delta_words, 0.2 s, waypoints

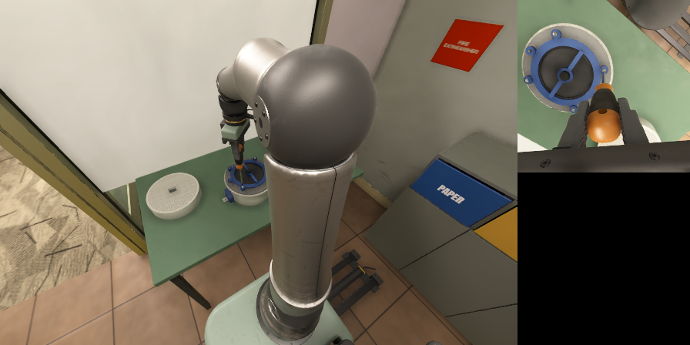R -66 416 482, 0 100 0, -30 0 -95, 31. Base. Camera 723, 0 73 68, 100 0 0

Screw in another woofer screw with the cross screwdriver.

R down 3 ccw 29 close 9 B500500500
